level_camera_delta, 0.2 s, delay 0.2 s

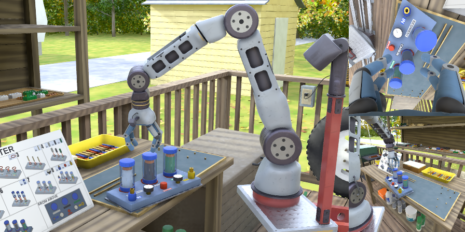R -103 467 1432, 5 99 14, -96 1 29, 62, tips 19 -39 146, 18 39 146, -18 39 147, -18 -39 146. Base. Camera 670, 0 24 97, 100 -1 0

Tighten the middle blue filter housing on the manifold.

R508512529494566510501t500500500i500500500m500501500r500500500 B500500500
